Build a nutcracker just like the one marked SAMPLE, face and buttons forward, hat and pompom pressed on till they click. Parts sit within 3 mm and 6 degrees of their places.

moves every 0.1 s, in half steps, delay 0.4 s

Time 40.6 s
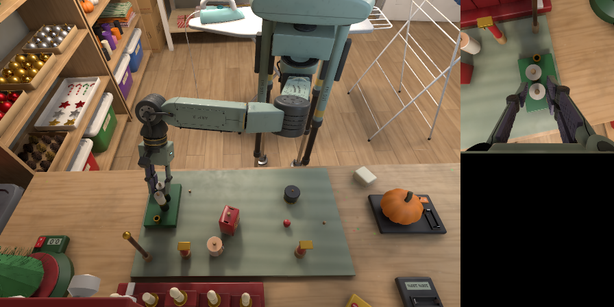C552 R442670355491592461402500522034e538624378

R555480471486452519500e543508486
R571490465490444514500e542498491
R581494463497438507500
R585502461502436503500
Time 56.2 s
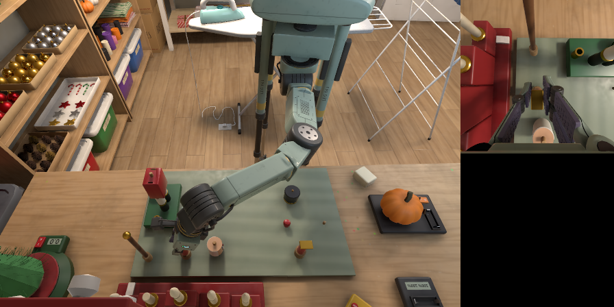C552 R459675312461592501502500600020e546644370

R481450515499450503500
R479450519499442503500
R477452523499440503500
R474456526500440500500
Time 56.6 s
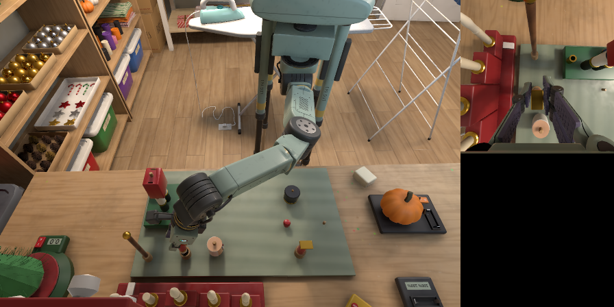C552 R458667312461592499497500600020e545639371

R473460528500438500500e474466515
R474462529500440500500
R473464532501438502500
R474466534500436500500
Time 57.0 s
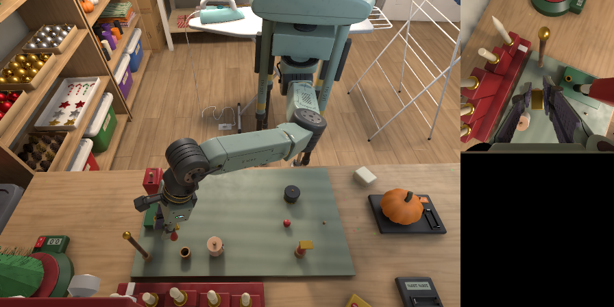C552 R453655317464591480452500588020e547630374

R475470538500438500500
R477474541500440500500
R480482546502442499500
R483492547503450498500
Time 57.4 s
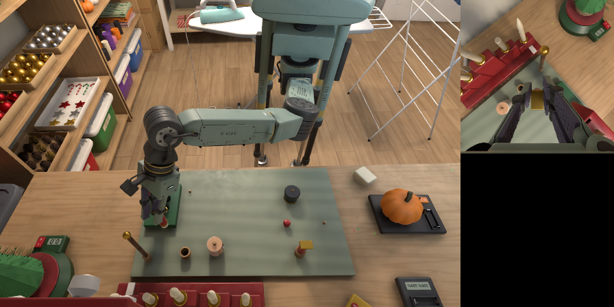C552 R448647323476591467419500558020e538623378

R488500539502464499500
R494506530500476500500
R499508520501486502500
R499506510503494501500
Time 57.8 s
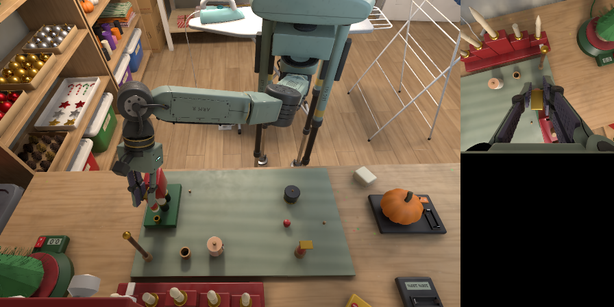C552 R443642333492592461402500519020e527618385

hold
hold
hold
hold
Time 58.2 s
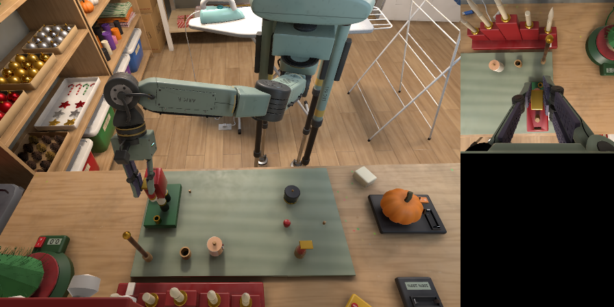C552 R442643338498592460400500503020e525617386

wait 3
R501500502500498500500
R501502502500496500500
R501504502
R500506500
R502508499
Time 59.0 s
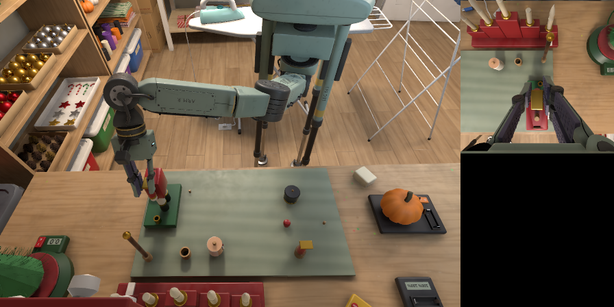C552 R442643339499592461400500503020e524617386

R502510499
R500510500
R498510501
R500510500
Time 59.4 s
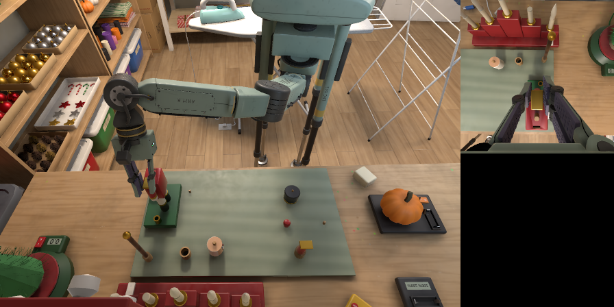C552 R442644339499592461400500501020e525618385

R500508500
R500506500
hold
hold
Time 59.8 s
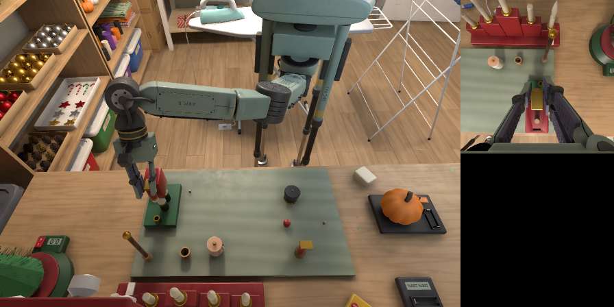C552 R442647339499592461400500501020e525619385

R500502500500500500510
R500502500500500500509
R500500500
hold
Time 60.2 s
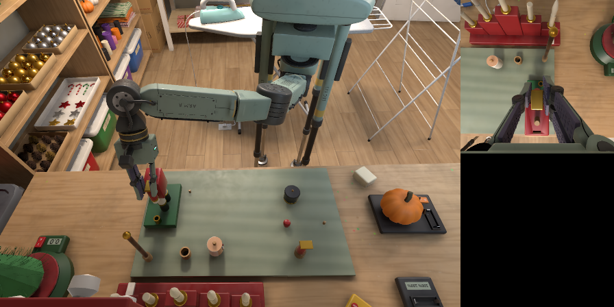C552 R442647339499592461400500501020e526619384

hold
hold
R500484500
R503466501498496501500
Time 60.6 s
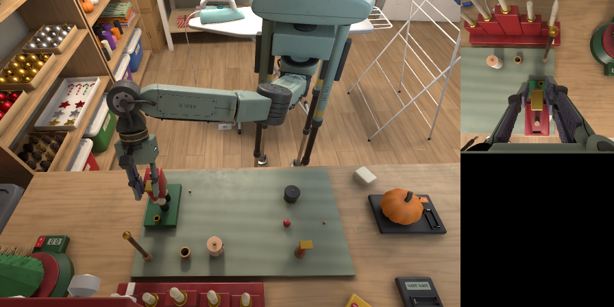C552 R442648339499592461400500501029e526619384

R517450496497488502500
R540446488493478504509
R573456476488466510500
R599474468484458515500
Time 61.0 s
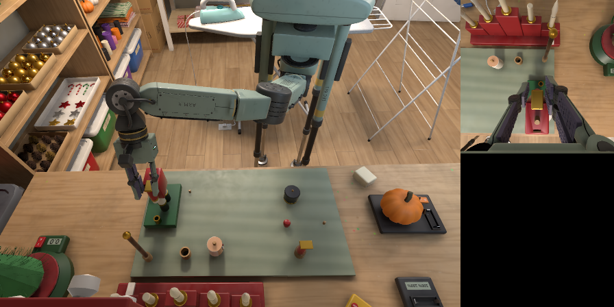C552 R442644339499592461400499500029e525618385

R616494465487452513500
R618510465497450507500e582500479
R617522466502450503500e570508483
R620530464504448502500e569512485
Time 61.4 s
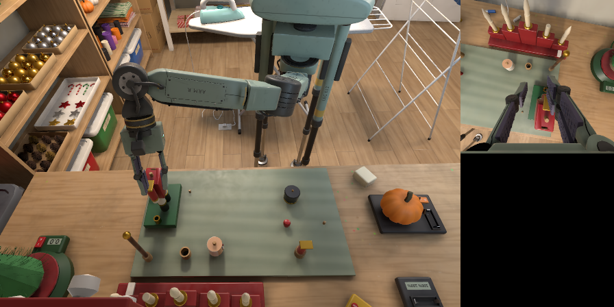C552 R453636335502589455402493482039e531613385

R618534465504450502500
R618536465504450502500
R617540466504450502500
R615542467502450503500
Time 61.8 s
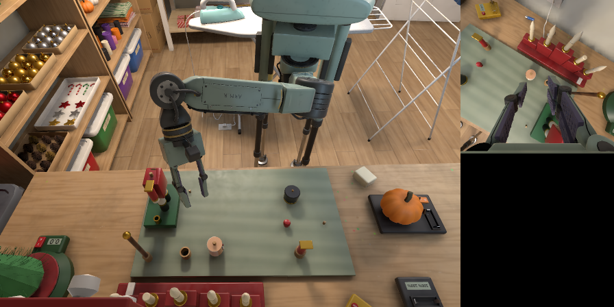C552 R478638328514588454415487449038e550612381

R613546469502450503500
R613548469505450504500
R609550469510452501500
R607552470516454499500
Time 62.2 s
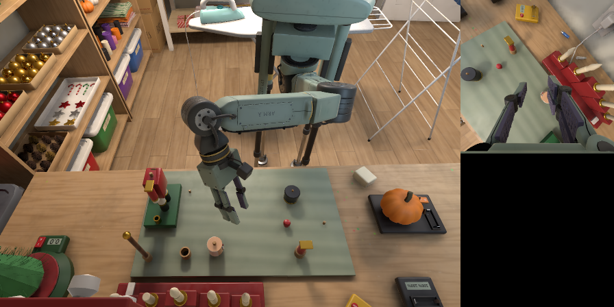C552 R503646321526589464440486422038e565615379

R596552475518458498500
R578550480517466496500e508518495
R549542487511476498500e503508498
R520532494504488499500
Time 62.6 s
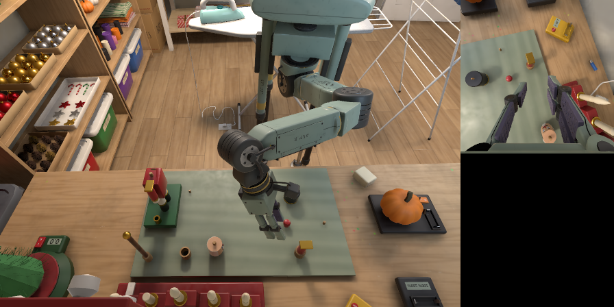C552 R527656314535591480472490405038e576620378

R506522498
R502514499
hold
hold
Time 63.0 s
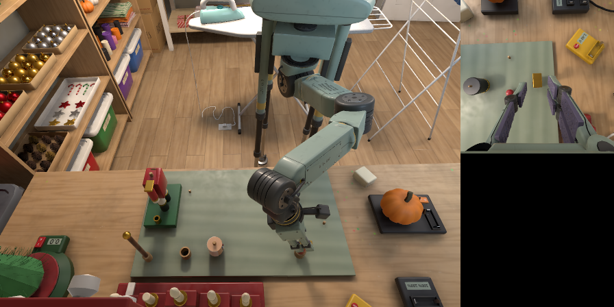C552 R541667310539592498494500400038e579624376

hold
R500512500498496501500
R503526501498492501500
R503534501
R502532499
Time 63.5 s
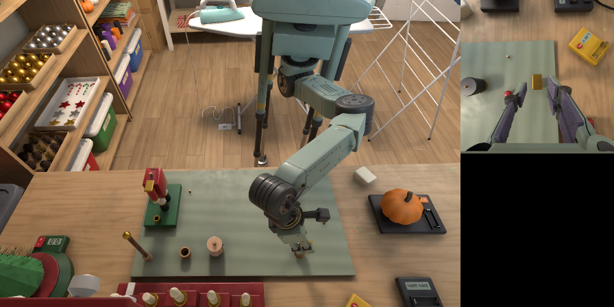C552 R541669310539592498495500400038e579625376

R500522500
R500510500
hold
hold
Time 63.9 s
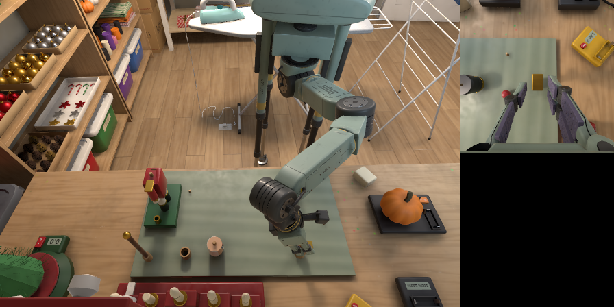C552 R542674310539592499498499400038e581628375

R500500500500500500471
hold
hold
hold
hold
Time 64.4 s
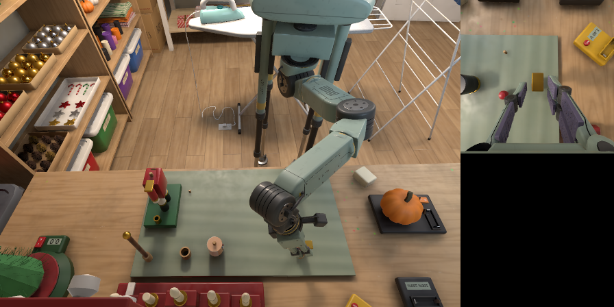C552 R542676310539592499498499400038e581628375

hold
hold
hold
hold
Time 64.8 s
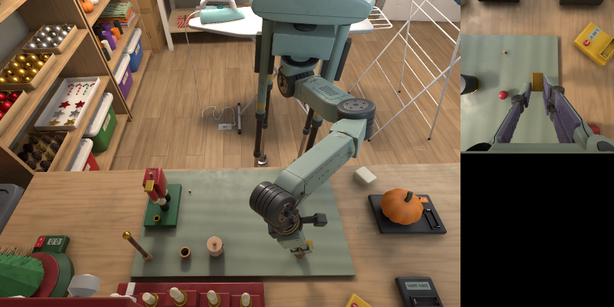C552 R542676310539592499498499400022e581628375

hold
R500488500
R500472500
R500458500
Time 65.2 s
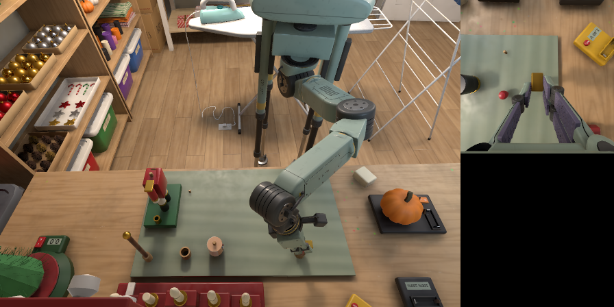C552 R542676310539592499498499400021e581628375

R496452505500502500500
R479452516497512499500
R458452530493522500500
R435450547486530500500
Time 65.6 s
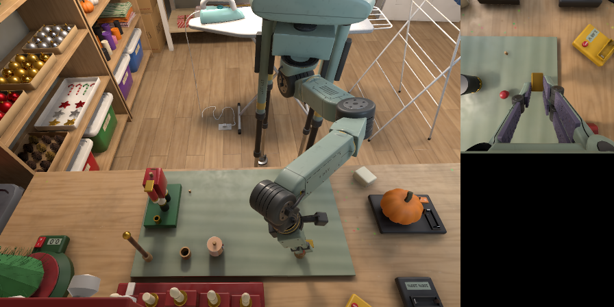C552 R542672310539592499498499400021e580626376

R420450560481536503500
R411454568485542503500
R406458569493544500500
R405460567496542498500
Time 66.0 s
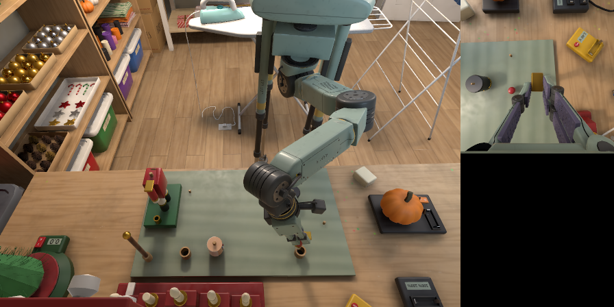C552 R537663314538592493490497401021e580621378

R402462569499544498500e461482502
R400464570501544497500e455486501
R402468569501544497500e449484502
R399468569499544498500e445484503
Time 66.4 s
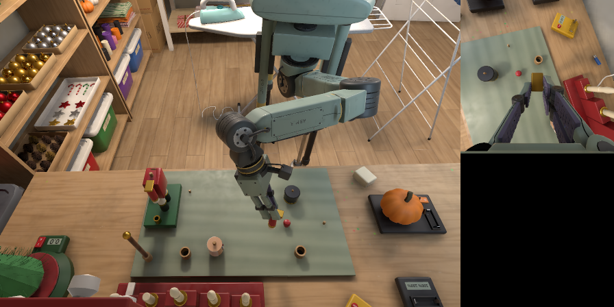C552 R517652329532590471458486410021e578612382

R401470565499544498500
R397472565499546498500
R396476564499544498500
R393478563499546498500
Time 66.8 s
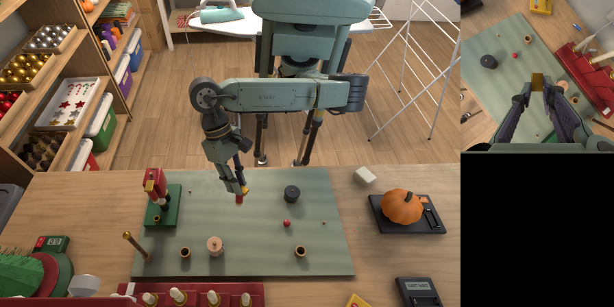C552 R498646342524590462434486426021e570609382

R394482558499546498500
R393488551503546493500
R393496542509546489500
R404510522511540488500
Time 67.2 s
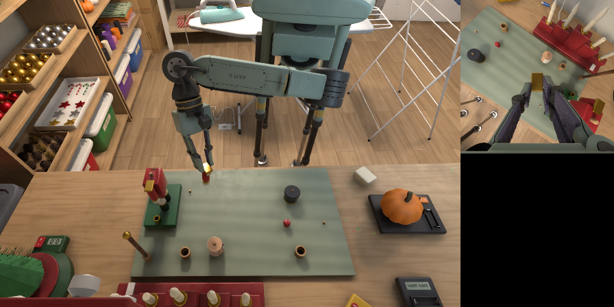C552 R476639356512589456413487452021e557606384

R425522502509532489500
R456526484506522494500
R478524478503514498500
R494516480
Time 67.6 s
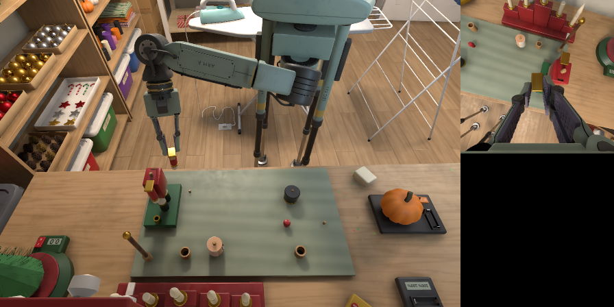C552 R451637368501591458401495487021e534607388

R498510487500502500500
hold
R501502497
hold
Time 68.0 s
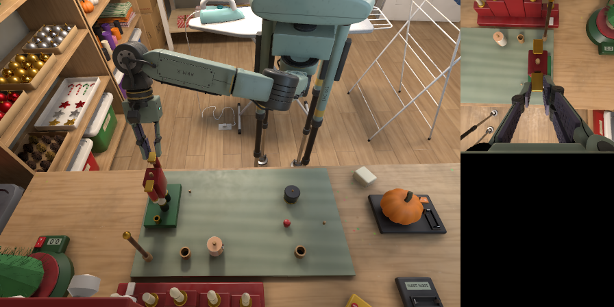C552 R442642365500592461400500501021e529611387

hold
hold
hold
hold
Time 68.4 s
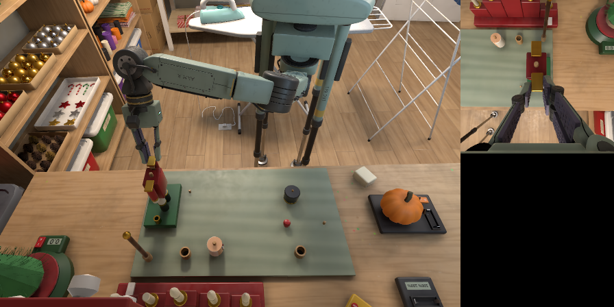C552 R442643364499592461400500502021e529611387

hold
R502502496
R502504496
R502506499
R500508500
R502510499
R502510499
R500508500
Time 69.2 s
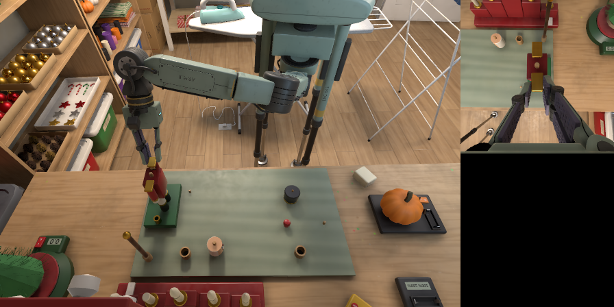C552 R442643363499592461400500502021e530612387

R500508500
R500510500
R500508500
hold
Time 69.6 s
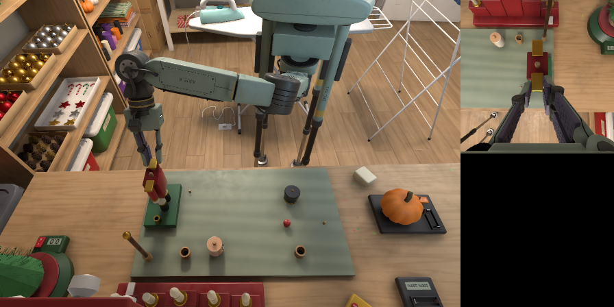C552 R442645363499592461400500502021e530612386

hold
R500500500500500500510
R500500500500500500508
hold
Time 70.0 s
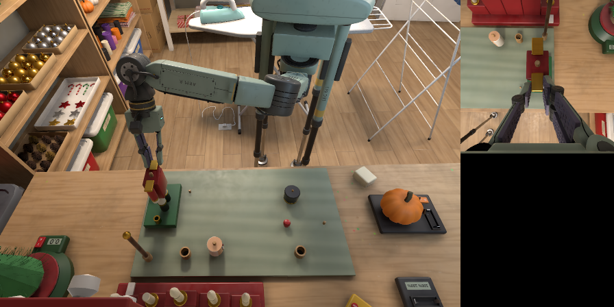C552 R442647363499592461400500502021e530613386

hold
hold
hold
R500486500
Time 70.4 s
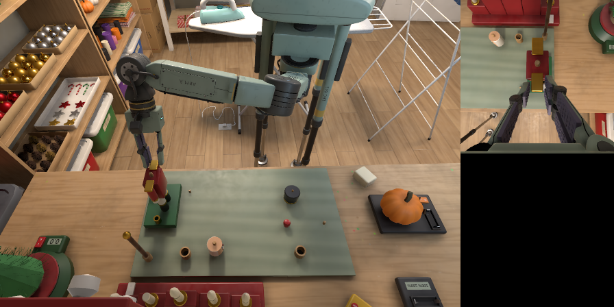C552 R442647363499592461400500502029e530613386

R499472496498502501500
R495460477496510501500
R491454451493518500506
R485458419488526500500
R481468395485532503500e500522488
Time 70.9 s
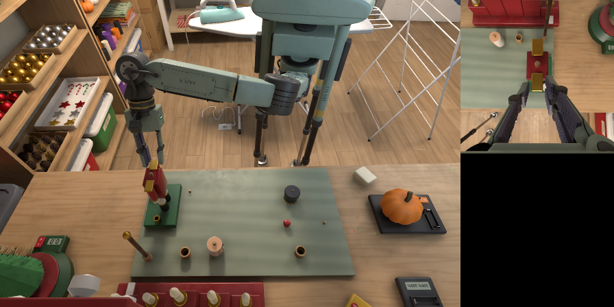C552 R442645363499592461400500502029e530613386

R480480382483536504500e498536479
R479488380483538507500e500534478
R477494378481538508500
R478500383483536507500
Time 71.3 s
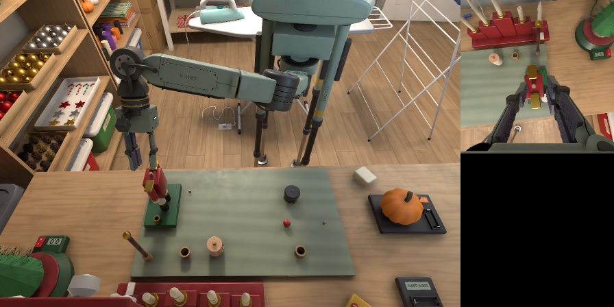C552 R439635348491589455402500520035e529612387

R481510395486532507500
R484518417488528508500
R490524449490518507500
R496524479
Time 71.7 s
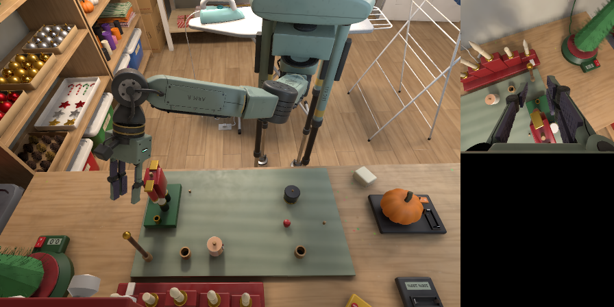C552 R435634322475583450411500545035e528619384

R497520495497502502500
R497512499
hold
hold
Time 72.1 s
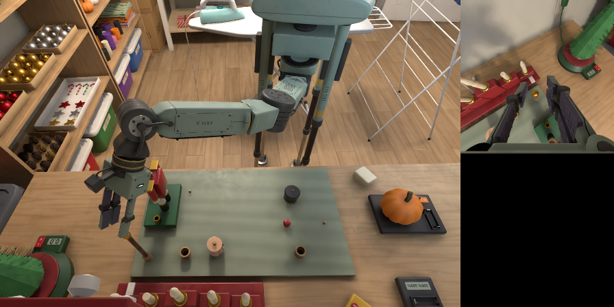C552 R433638311466579450418500557035e527623382

hold
R507514503
R511530505
R509542503
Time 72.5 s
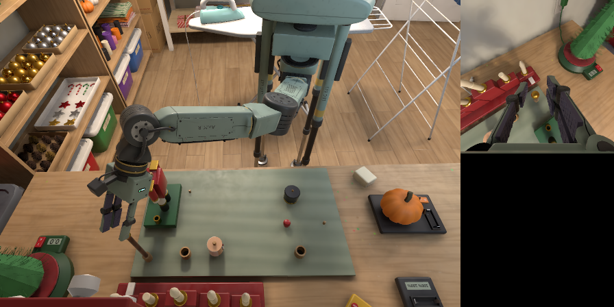C552 R433640310465579449418500557035e529624380

R504544502
R500532500
R500516500
R500504500
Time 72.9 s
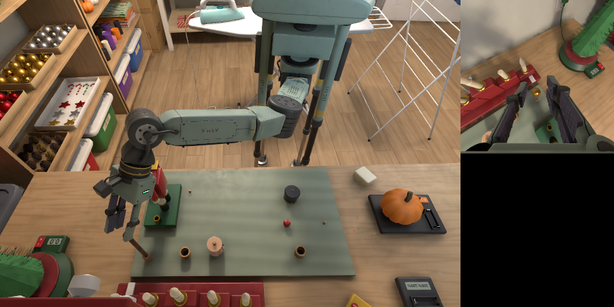C552 R434644311465578449418500557035e532626379

hold
R500500500500500500472
hold
hold
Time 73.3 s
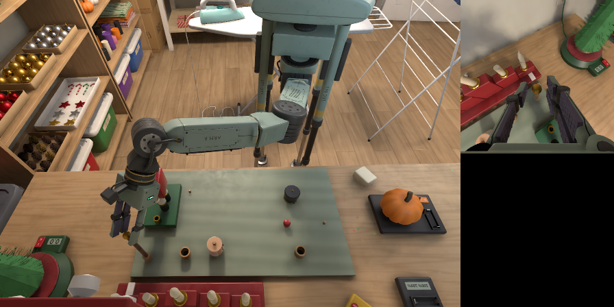C552 R434650311465579449418500557035e535629377

hold
hold
hold
hold
hold
